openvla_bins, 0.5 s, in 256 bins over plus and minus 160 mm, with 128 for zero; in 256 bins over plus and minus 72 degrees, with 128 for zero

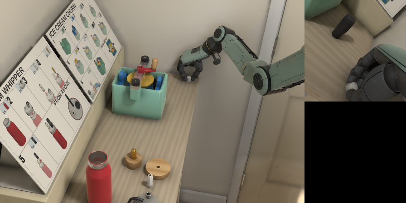R 164 -109 1885, 0 70 72, -97 -17 16, 11, tips 20 41 148, 31 71 149, 8 71 149, -13 49 74. Camera 1068, 4 -80 -60

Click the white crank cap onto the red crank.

123 107 106 128 128 128 0 127 123 131 129 130 129 128 130 129 128 129 124
